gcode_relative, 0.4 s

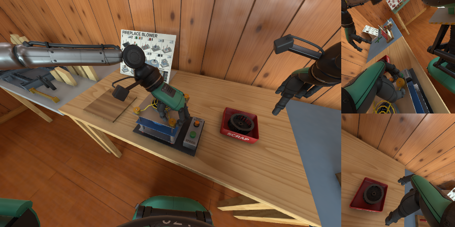R 438 -322 227, 0 0 -100, 82 -57 0, 96, tips 15 -12 123, 23 106 124, 6 106 126, -10 40 66, -22 39 60. L 385 21 164, 1 1 -100, 23 97 1, 33, tips 15 -23 124, 24 -70 125, 7 -71 125, -10 -40 65, -22 -40 58. Base. Head 4 41. Camera 143 6 480, 65 5 -75, 7 -100 -1

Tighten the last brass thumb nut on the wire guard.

T2 G91 G1 X-0.2 Y0.0 Z0.6 A-0.5 B0.5 C34.1 S32.7
T2 M100 (ring) 0.0 0.2 0.9
T2 M100 (little) -0.2 0.0 1.6
